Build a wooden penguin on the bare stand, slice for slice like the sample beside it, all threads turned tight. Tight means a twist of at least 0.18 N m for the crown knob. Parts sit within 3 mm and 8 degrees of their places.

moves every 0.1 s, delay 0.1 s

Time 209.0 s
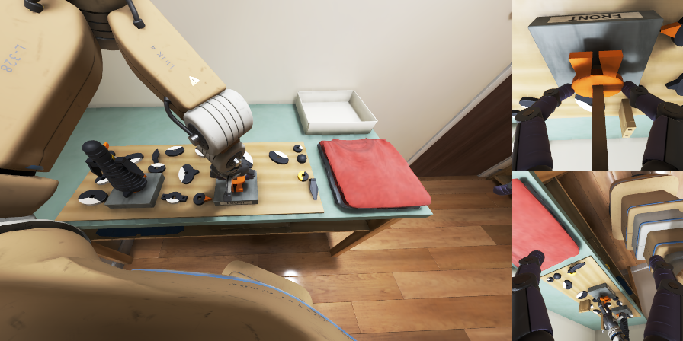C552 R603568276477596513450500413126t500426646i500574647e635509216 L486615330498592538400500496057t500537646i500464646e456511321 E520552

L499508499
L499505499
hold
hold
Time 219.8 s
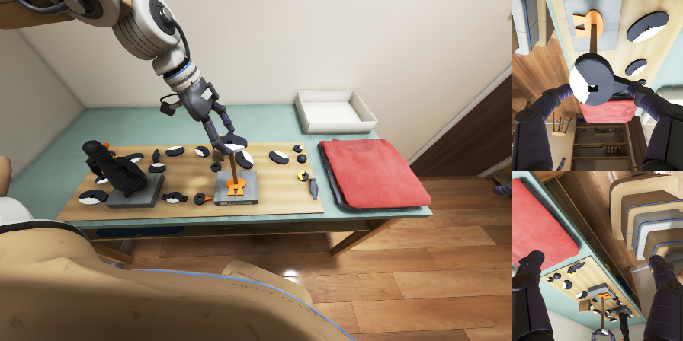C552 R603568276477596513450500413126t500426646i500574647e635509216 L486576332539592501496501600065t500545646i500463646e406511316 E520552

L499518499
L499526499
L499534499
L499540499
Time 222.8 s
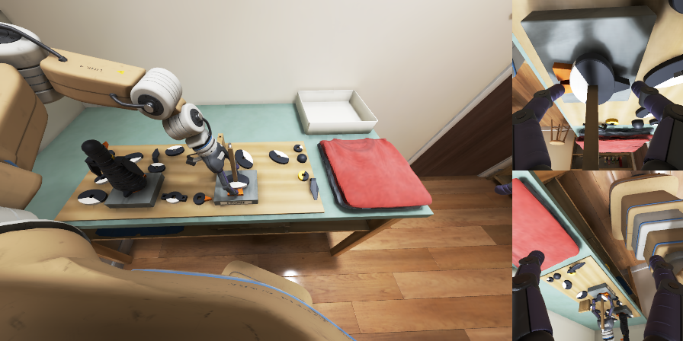C552 R603568276477597513450500413126t500426646i500574647e635508216 L486616331539592501496500600083t500550646i500451646e408531323 E520552

L487491499
L478483503500495500500
L473473508500487500500
L472465513500477500500
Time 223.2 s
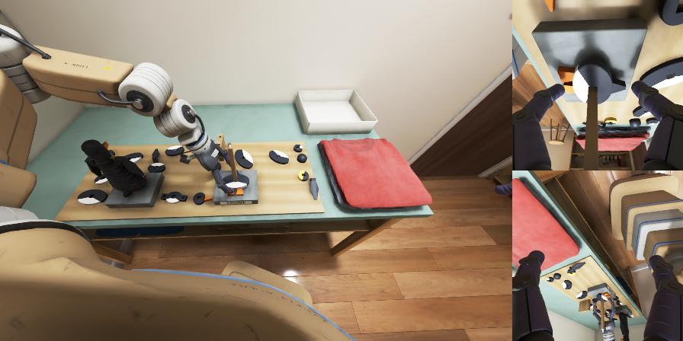C552 R603568276477596513450500413126t500426646i500574647e635508216 L481613332539592502493500600083t500550646i500451646e403530320 E520552

L476460518500469501500
L481458522500463501500
L486459523500461501500e505474496
L494462524500460501500e519470503
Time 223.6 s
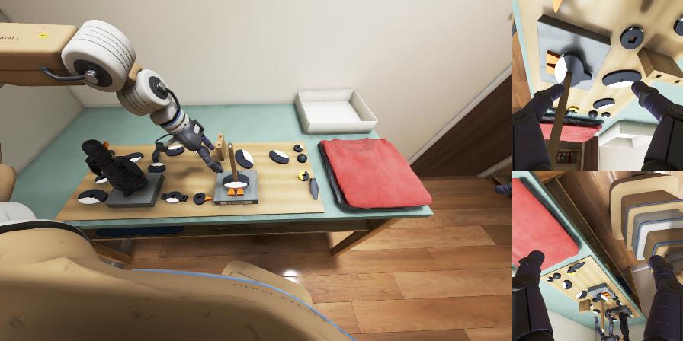C552 R603568276477597513450500413126t500426646i500574647e635508216 L471597340535592518452500588083t500550646i500451646e395523314 E520552

L503464527500459501500e534464507
L516471527500458500500e551460509
L528481525500459501500e568461509
L537494522501459501500e582469508
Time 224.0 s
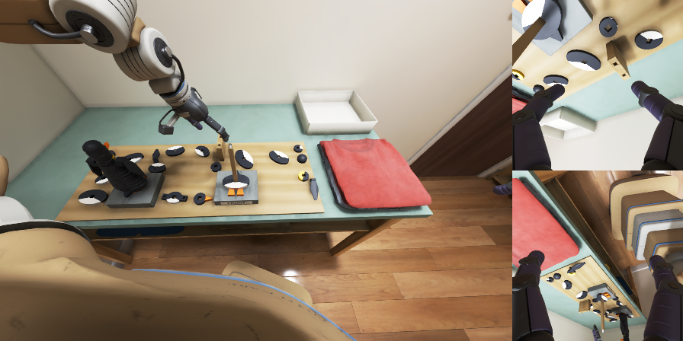C552 R603568276477597513450500413126t500426646i500574647e635509216 L471584351518592534411501546083t500550646i500451646e408509316 E520552

L540507519501460500500e586486507
L536521516501460500500e582506507
L527536511501461500500e575520505
L517546506501467500500e559531505
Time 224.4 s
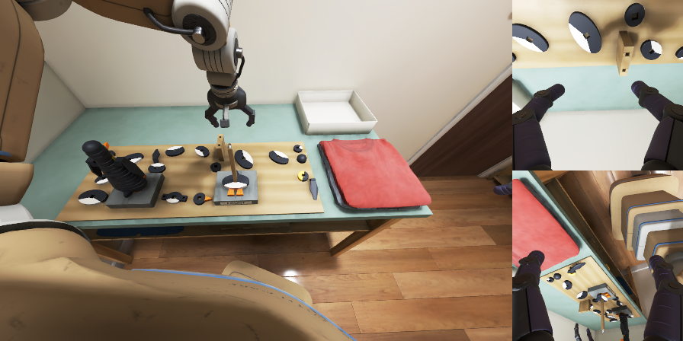C552 R603568276477597513450500413126t500426646i500574647e634509216 L486586361495593537401499487083t500550646i500451646e442503319 E520552

L508552503501474500500e543538507
L502551500501483499500
L499546499501492499500
L499534499
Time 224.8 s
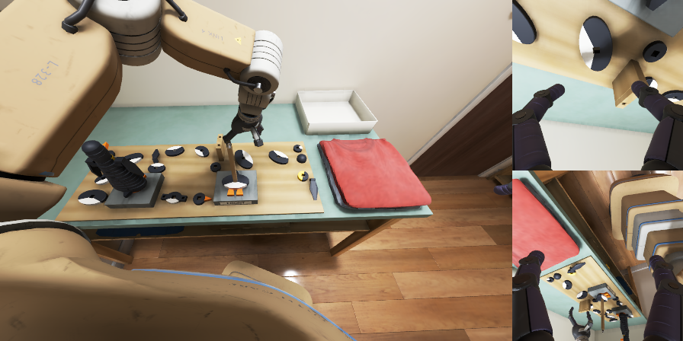C552 R603568276477597513450500413126t500426646i500574647e634509216 L490607363480592533414499450083t500550646i500451646e461516322 E520552

L499524499
L499514499
hold
hold
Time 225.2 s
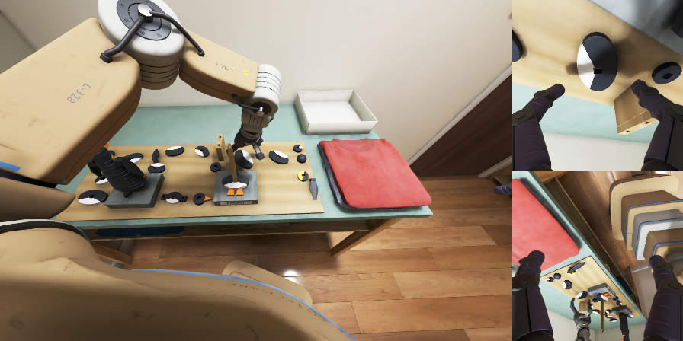C552 R603568276477596513450500413126t500426646i500574647e634509216 L491618363480592533414500448083t500550646i500451646e463524323 E520552

hold
hold
L498506500t500499500i500501500
L497513500t500490500i500514500
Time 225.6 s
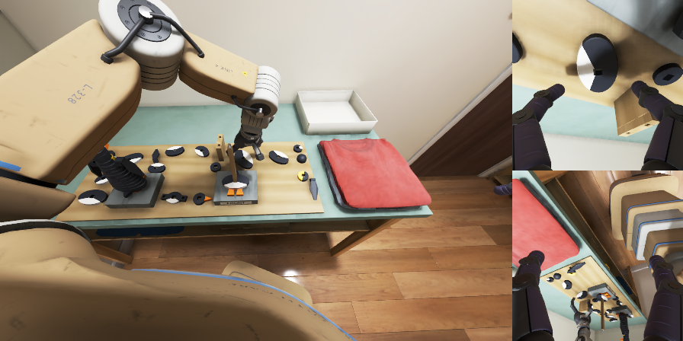C552 R603568276477596513450500413126t500426646i500574647e634509216 L491619363480592533414500449083t500550646i500451646e463525324 E520552

L498516499501500499500t500496500i500504500
L499515500t500486499i500520498
L498512499t500502500i500496500
L498508499
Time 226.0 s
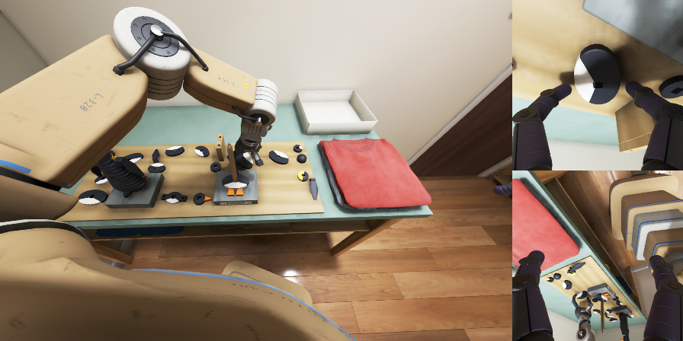C552 R603568276477596513450500413126t500426646i500574647e634509216 L490626363480592534414501448060t500540645i500463646e463529324 E520552

L498504499
L499501499
Li500494500
Lt500503500i500494500
Lt500494501i500504501
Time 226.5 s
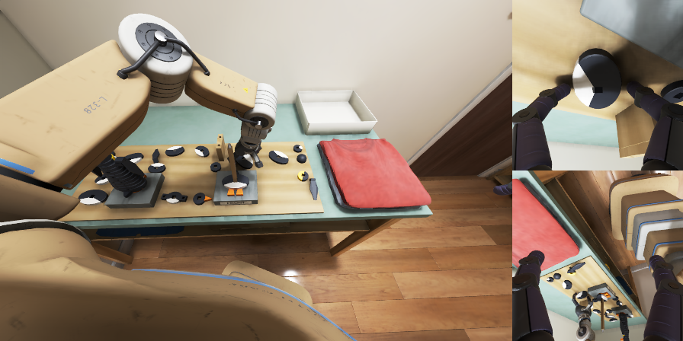C552 R603568276477596513450500413126t500426646i500574647e634509216 L490627363480592534414501448070t500544646i500458646e463531325 E520552

Lt500489500i500506500
Lt500494500i500509500
Lt500480497i500530494
Lt500467490i500547483
Lt500463488i500548479
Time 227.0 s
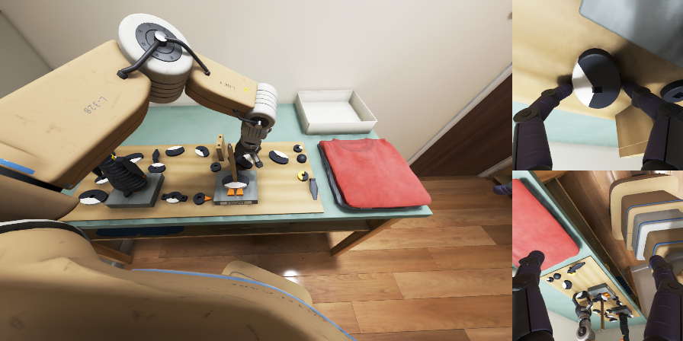C552 R603568276477596513450500413126t500426646i500574647e634509216 L490627363480592534414501448058t500539646i500465646e463531325 E520552

L500499500500500499500t500461486i500545479
L500489500t500463488i500543481
L501477499500501499500t500465489i500542482
L503463496500506500500t500469491i500540484
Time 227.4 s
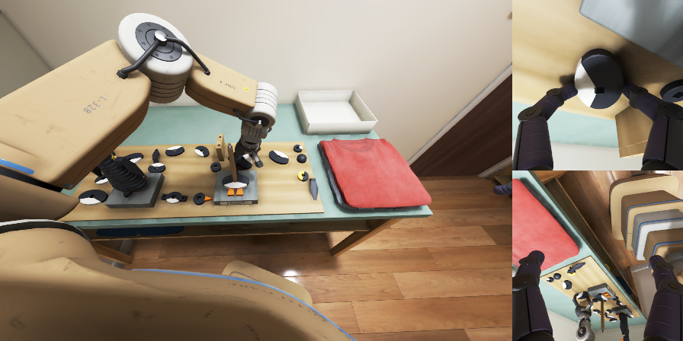C552 R603568276477596513450500413126t500426646i500574647e634509216 L490626363480592534414501448052t500536645i500468645e463530324 E520552

L507455493500514500500t500470491i500540484
L513453489500524500500i500539485
L519454486500533500500
L522458484500538500500e482467491
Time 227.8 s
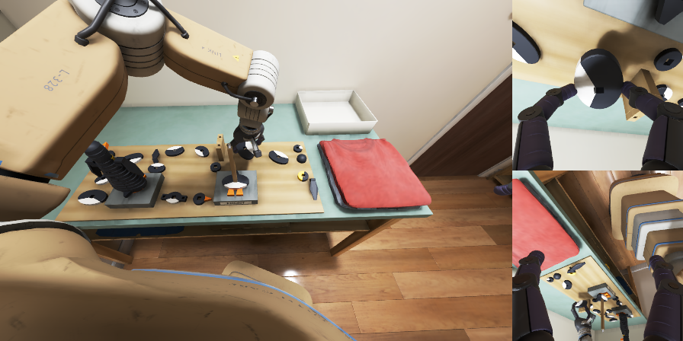C552 R603568276477596513450500413126t500426646i500574647e634509216 L494609361488592537406501467052t500536645i500468646e458517323 E520552

L520461483500541500500e479470491
L511461483499541500500t500471492i500538485e469473492
L500460484499541500500e458477492
L487461487499542500500e447482492
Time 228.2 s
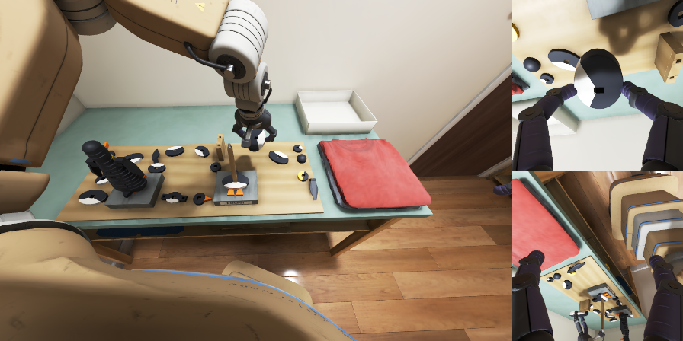C552 R603568276477596513450500413126t500426646i500574647e634509216 L503592354510592538403501524052t500536645i500468646e448504319 E520552

L477463489499542500500
L470464488499542500500
L468469485499541500500
L471474477499539500500
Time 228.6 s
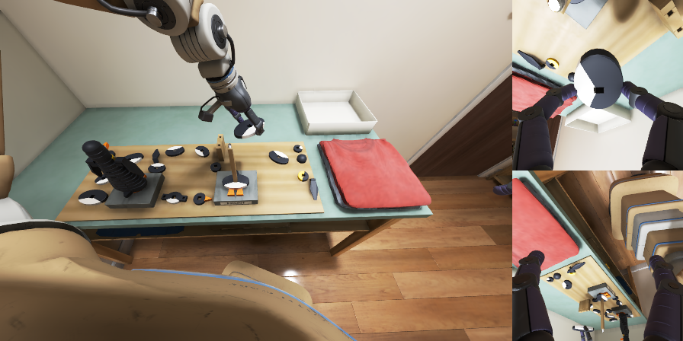C552 R603568276477596513450500413126t500426646i500574647e635509216 L496576348530592525435500576052t500536645i500468646e424498314 E520552

L476482470499536500500e467500485
L485492467499529500500
L491501468499523500500
L495508477499514501500
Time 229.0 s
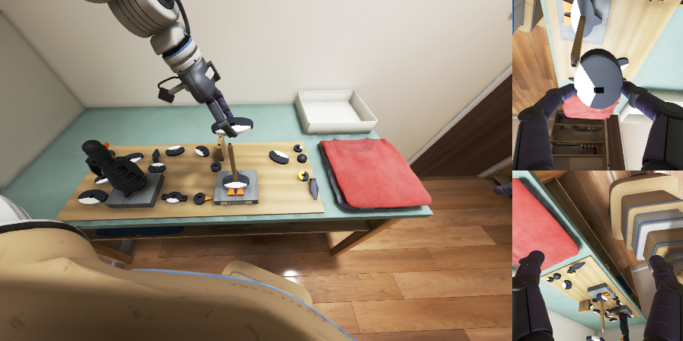C552 R603568276477596513450500413126t500426646i500574647e635509216 L487568336539592507482500598052t500536645i500468646e408498308 E520552

L497510487499508501500
L499506494
hold
L499499499
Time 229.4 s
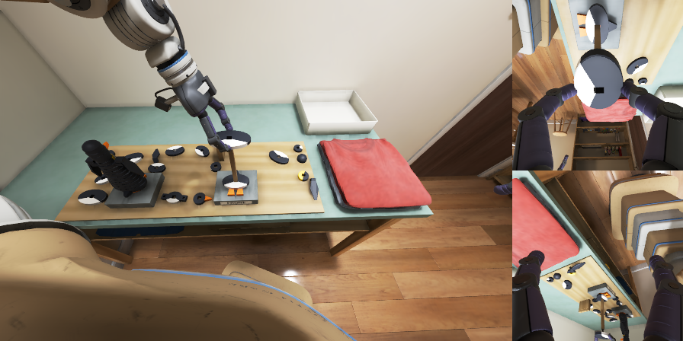C552 R603568276477596513450500413126t500426646i500574647e635509216 L486572330539592501496501600052t500536645i500468646e406499308 E520552

hold
hold
L499501499500500499500
L498503499
L498506499
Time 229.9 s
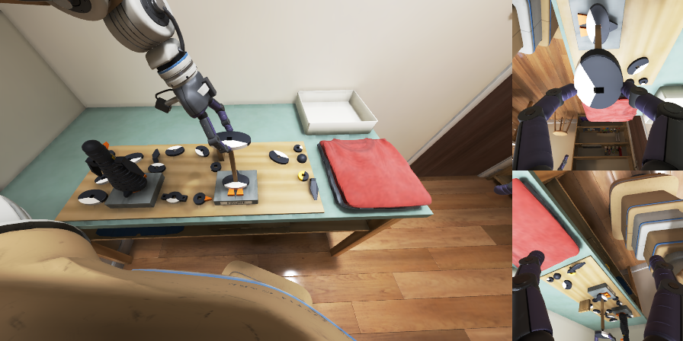C552 R603568276477596513450500413126t500426646i500574647e635508216 L486573330539592500496501600052t500536645i500468646e406500308 E520552

L499508499
L499509499
L499511499
L499517499
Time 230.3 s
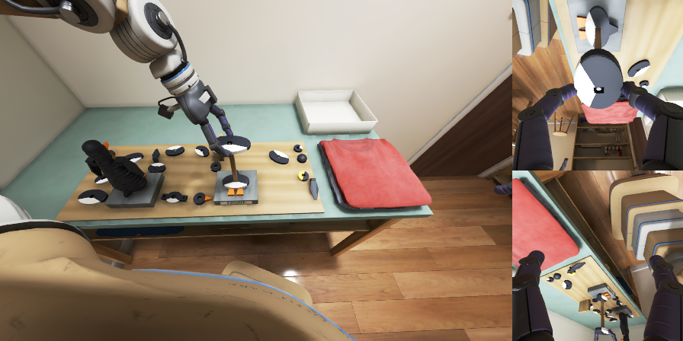C552 R603568276477596513450500413126t500426646i500574647e635509216 L485577330539592501496501600052t500536645i500468646e406502310 E520552

L499525499e503509509
L499534499e503517513
L499541499e503528518
L499543500e503529517
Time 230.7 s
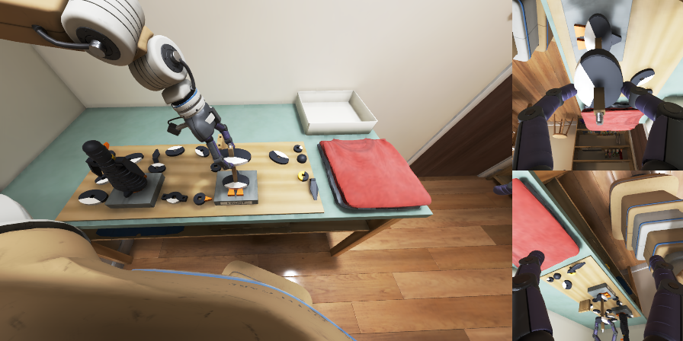C552 R603568276477597513450500413126t500426646i500574647e635509216 L485590330539592500496501600052t500536645i500468646e407506314 E520552

L499541499e505524514
L499538499e505523512
L499532499i500540484e502527511
L499523499
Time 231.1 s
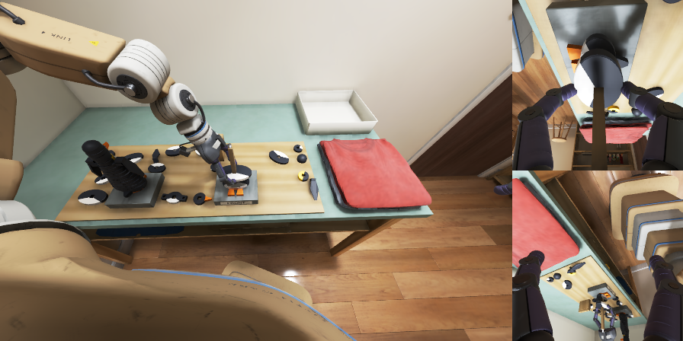C552 R603568276477596513450500413126t500426646i500574647e635508216 L485607330539592500496501600052t500536645i500467646e408517320 E520552

L499515499
L499509499
L500505499
Li500539485
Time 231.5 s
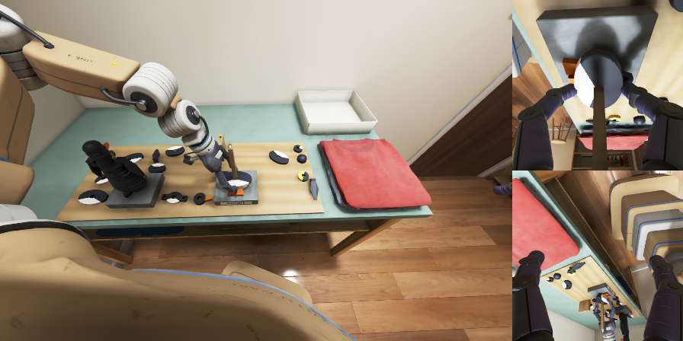C552 R603568276477597513450500413126t500426646i500574647e635509216 L485614330539592500496501600052t500536645i500468646e409524322 E520552

hold
L499499499
hold
Lt500478495i500530490
Lt500492499i500511498
Lt500501500i500499500
Lt500503500i500497500
Lt500505500i500496500
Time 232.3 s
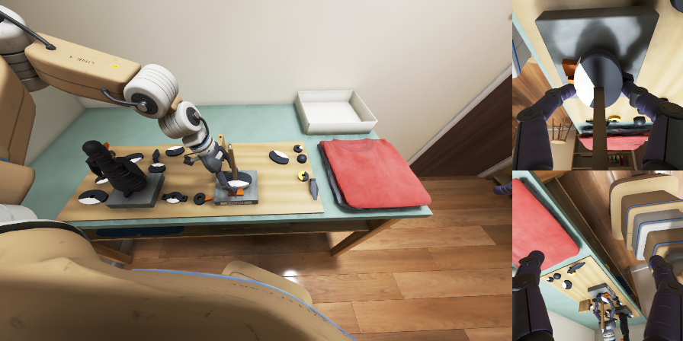C552 R603568276477597513450500413126t500426646i500574647e635509216 L485614330539592501496501600056t500538646i500466646e409525322 E520552

Lt500509500i500489500
Lt500507500
Lt500503500i500493500
Li500498500
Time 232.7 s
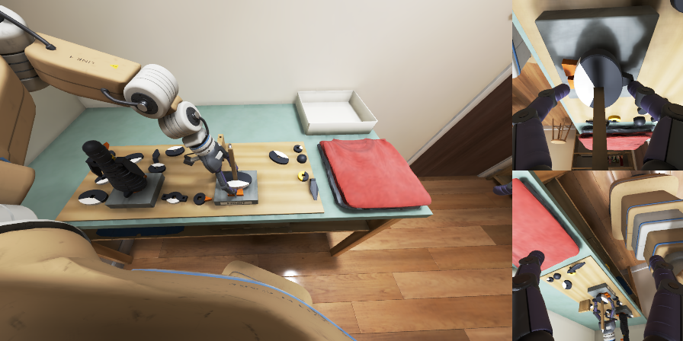C552 R603568276477597513450500413126t500426646i500574647e635509216 L485614330539592501496501600073t500546646i500456646e409525322 E520552

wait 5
L498497499
L490494500
L480491502
L467490509500498499500
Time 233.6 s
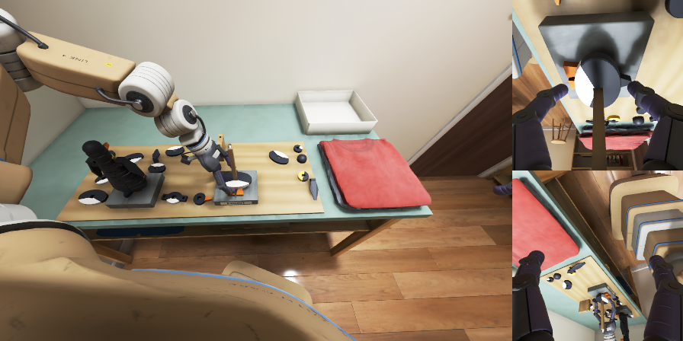C552 R603568276477596513450500413126t500426646i500574647e635509216 L483613330539592501496501600073t500545646i500455646e407525321 E520552

L455491518500496500500e460509478
L450495527500495500500
L448499534500494500500
L450502537501492501500
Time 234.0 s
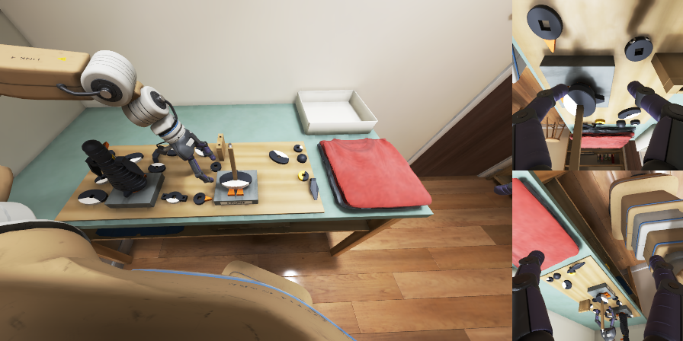C552 R603568276477596513450500413126t500426646i500574647e635509216 L464610339540592503490501600073t500545646i500455646e392527312 E520552

L450504538501491501500
L450504539500491501500
L449504539500491501500
L451504539501491501500
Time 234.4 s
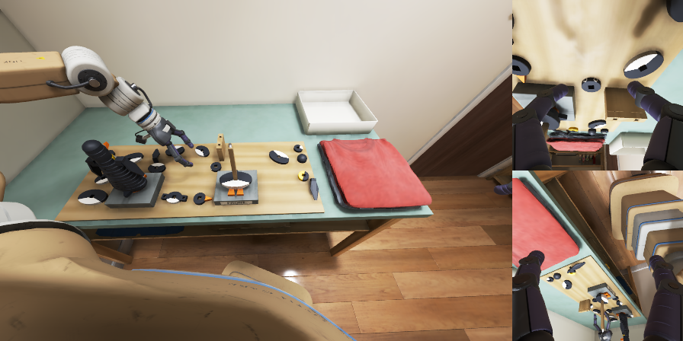C552 R603568276477596513450500413126t500426646i500574647e635509216 L442612356539592508478501598073t500545646i500455646e385531307 E520552

L451504539501491501500
L452504538501491501500
L454504536501492501500
L460503532501494502500
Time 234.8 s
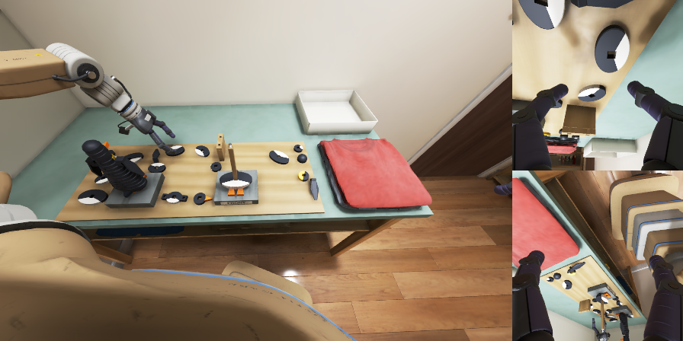C552 R603568276477597513450500413126t500426646i500574647e635509216 L421614372538591513466501594073t500545646i500455646e387533309 E520552

L468502527501496502500e528510523
L477501519501497501500
L486501512
L494499506501499501500
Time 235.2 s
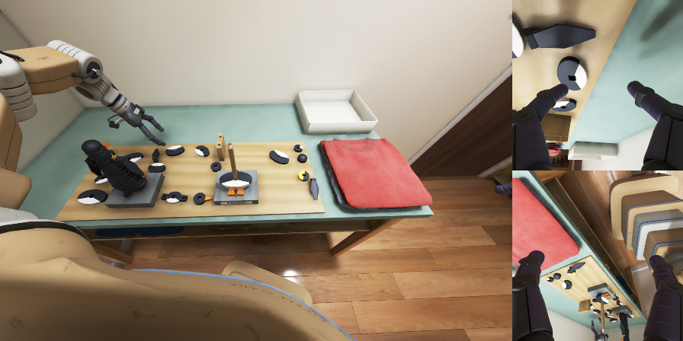C552 R603568276477597513450500413126t500426646i500574647e635508215 L408616382537592515461501592073t500545646i500455646e396536317 E520552

L499498502501499501500
hold
hold
hold
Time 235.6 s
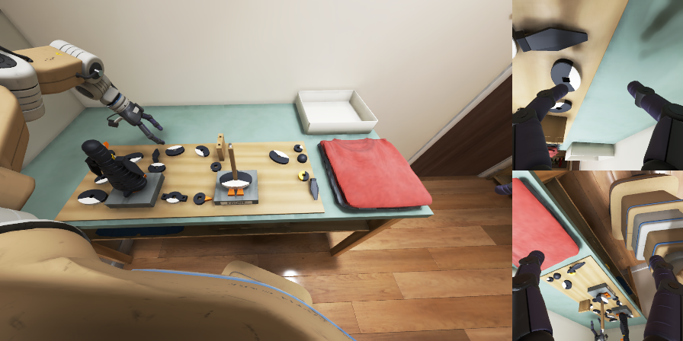C552 R603568276477597513450500413126t500426646i500574647e635508216 L407616383536592516460500592073t500545646i500455646e399537319 E520552

hold
L501498498
L502497497
hold
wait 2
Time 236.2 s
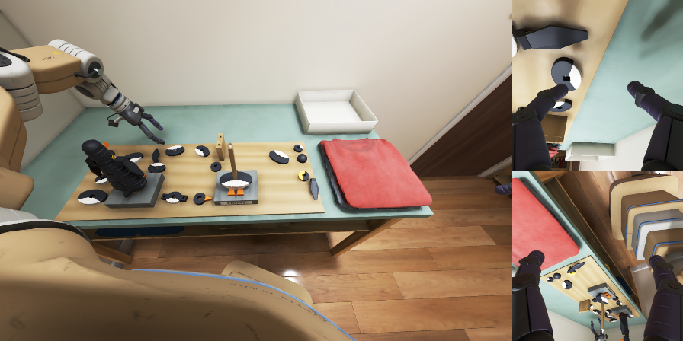C552 R603568276477597513450500413126t500426646i500574647e635508216 L407615383536592516460500592073t500545646i500455646e398536318 E520552

B500500504
B499500517
B497500535
B496501548
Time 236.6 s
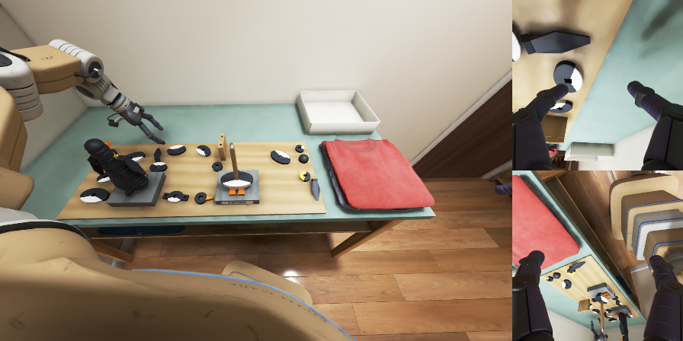C552 R603568276477597513450500413126t500426646i500574647e635508215 L407615383536592516460500592073t500545646i500455646e398536318 E520552

B496501553
B497501547
B498500535
hold
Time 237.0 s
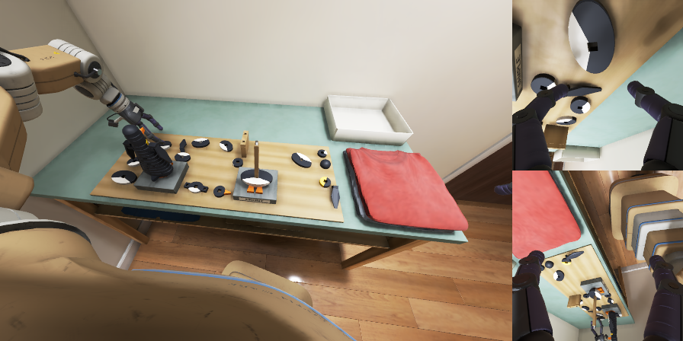C552 R603568276477597513450500413126t500426646i500574647e635508216 L407615383536592516460500592073t500545646i500455646e398536318 E520552

hold
hold
hold
L500499498
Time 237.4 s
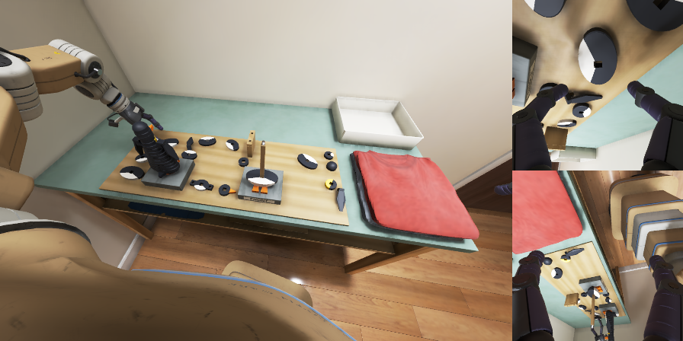C552 R603568276477597513450500413126t500426646i500574647e635508216 L407615383536592516460500592073t500545646i500455646e398536318 E520552

L500504499
L501508499
L501506499
hold
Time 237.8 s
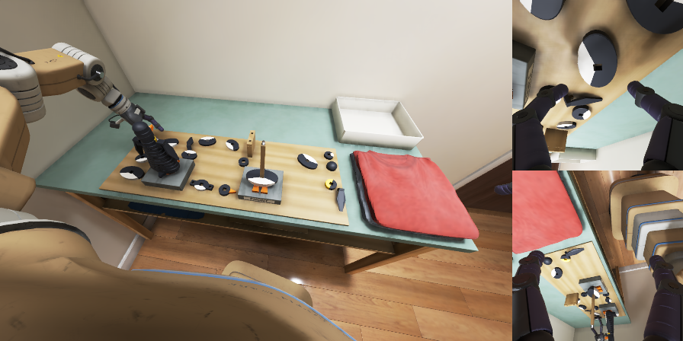C552 R603568276477597513450500413126t500426646i500574647e635508216 L408618383536592516460500592073t500545646i500455646e399538318 E520552

L500498498500500500500
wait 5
L500498498
hold
hold
hold
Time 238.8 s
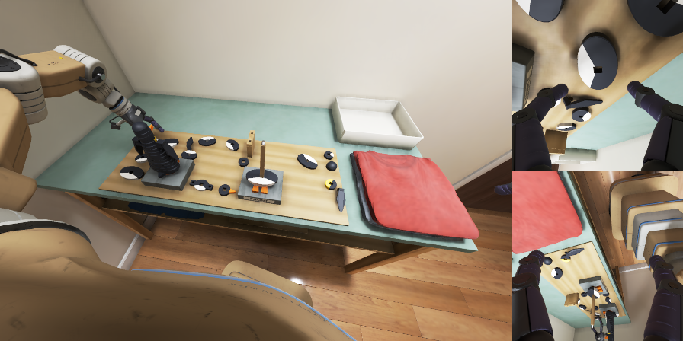C552 R603568276477597513450500413126t500426646i500574647e635508216 L407618383536592516460500592073t500545646i500455646e399538319 E520552

L500506498
L499513498499499500500
L499515498
L500513498
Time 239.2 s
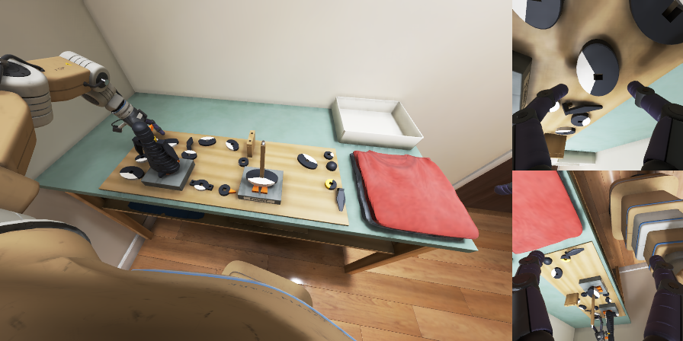C552 R603568276477597513450500413126t500426646i500574647e635508216 L407622383536592515459501591073t500545646i500455646e400540319 E520552

L500511498
L500507499
hold
L501499498
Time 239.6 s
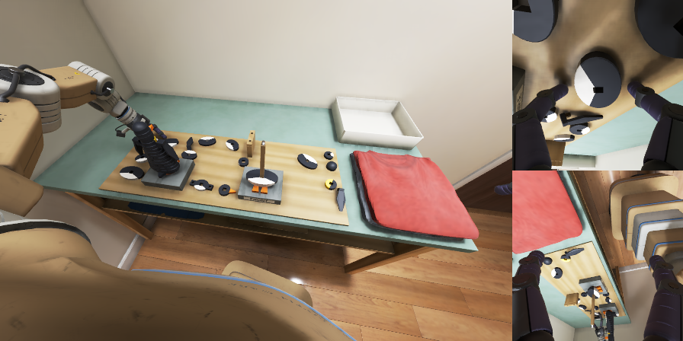C552 R603568276477597513450500413126t500426646i500574647e635508216 L407627383536592515459501591073t500545645i500455646e401543320 E520552

L501499498t500500501
Lt500500501
Lt500494501i500506501
Lt500488500i500512500
Li500512500
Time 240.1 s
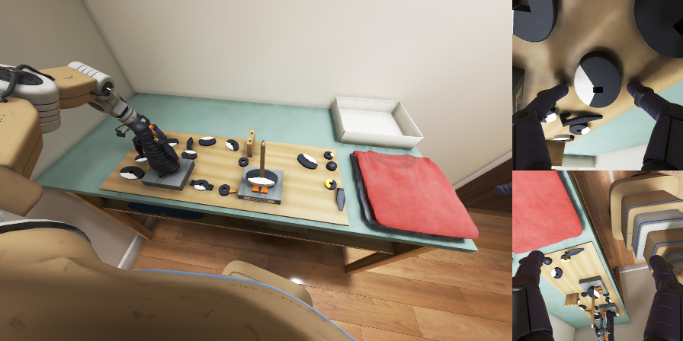C552 R603568276477597513450500413126t500426646i500574647e635508216 L407627383536592515459500591072t500545646i500456646e400543320 E520552

Lt500489500i500505500
Lt500495500
Lt500498500i500499500
Lt500487497i500520496
Lt500473492i500538487
L501498497t500463486i500549476
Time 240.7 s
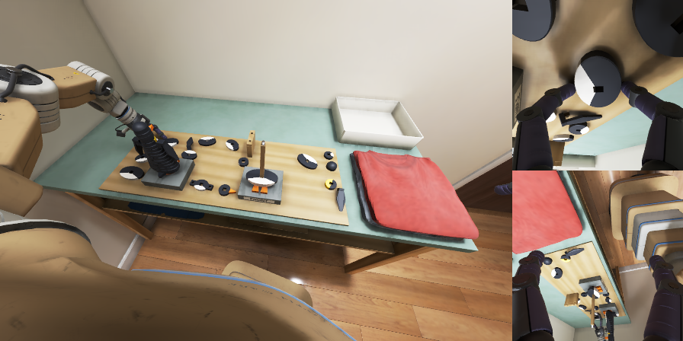C552 R603568276477597513450500413126t500426646i500574647e635508216 L407627383536592516459500591054t500537646i500466646e400543320 E520552

L504489497t500465487i500546478
L509478497500501500500t500467489i500544481
L522470496500503500500t500473492i500538485
L536466495500504500500
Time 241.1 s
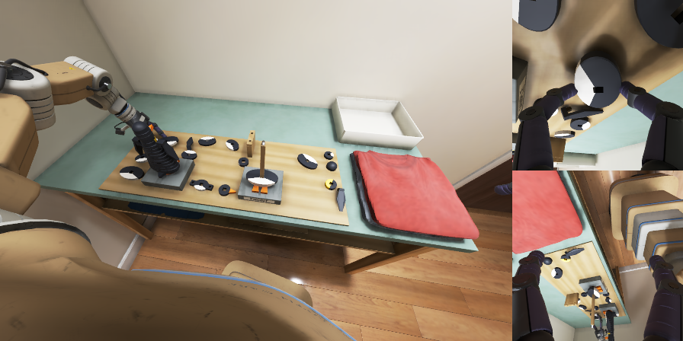C552 R603568276477597513450500413126t500426646i500574647e635508215 L408623383536592515460500592050t500534645i500468646e399540319 E520552

L547466494499505500500i500538486
L554467494499507500500
L556469494500508500500
L557469493500509500500
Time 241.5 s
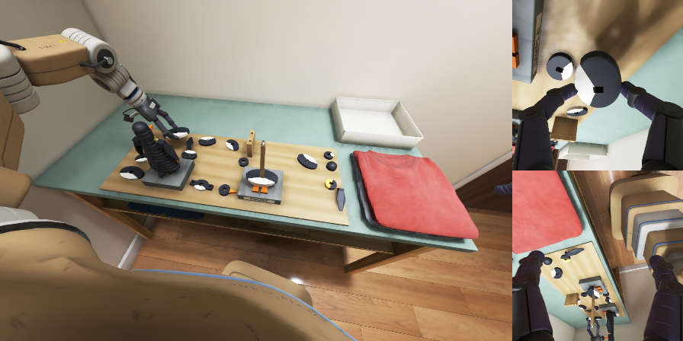C552 R603568276477597513450500413126t500426646i500574647e635508216 L427609382537592512467501594050t500534645i500468646e399532318 E520552

L556469490499509499500
L555469486499509499500
L552469479500510500500
L548470472500510500500e513482501
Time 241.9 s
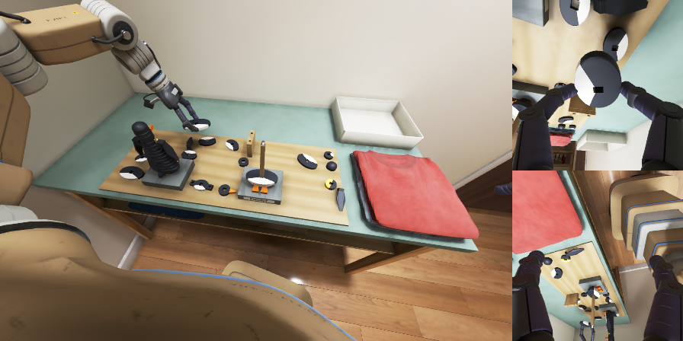C552 R603568276477597513450500413126t500426646i500574647e635508216 L451597378538592508479501598050t500534645i500468646e406526321 E520552

L544469465500510499500
L541469461499510499500
L537470459499509499500e508480496
L537469456499510500500
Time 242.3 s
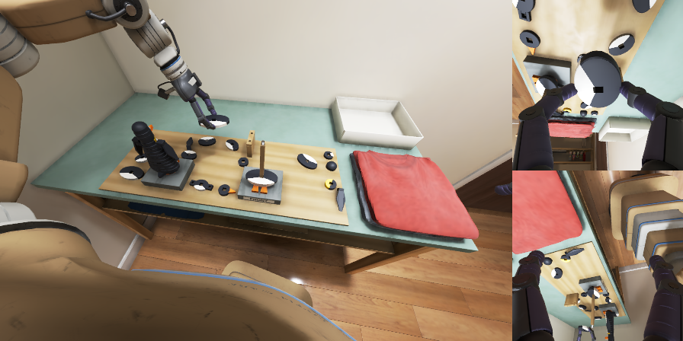C552 R603568276477597513450500413126t500426646i500574647e635508216 L470584365538592503493500600050t500534645i500468646e409519320 E520552

L537471454499509500500
L539473455499509499500
L541477458499508499500
L542483463499507499500
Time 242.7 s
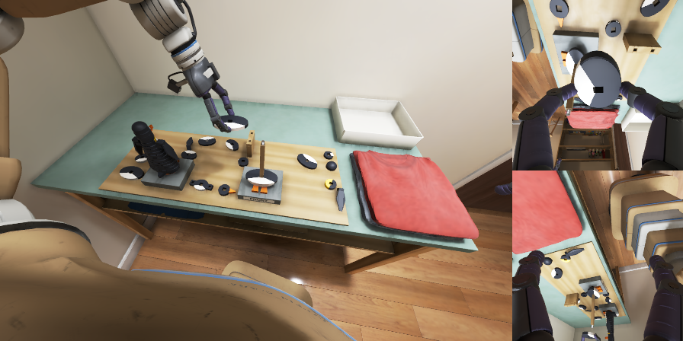C552 R603568276477597513450500413126t500426646i500574647e635508216 L486572347538592498506500600050t500534645i500468646e413511319 E520552

L540491470499506499500
L534500478499504500500e527495504
L523506486499503499500
L512509492
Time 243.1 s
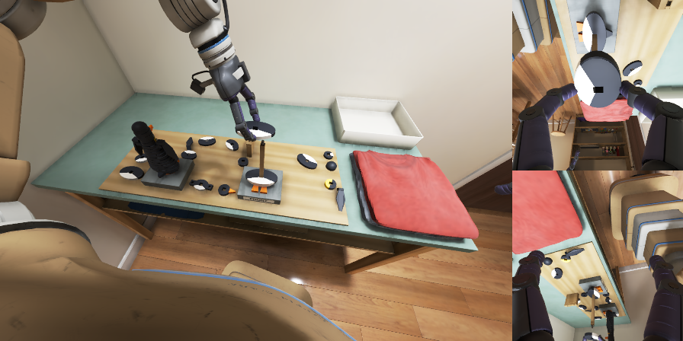C552 R603568276477597513450500413126t500426646i500574647e634508216 L503569334538592494514501599050t500534645i500468646e424507320 E520552

L503507497
hold
hold
hold
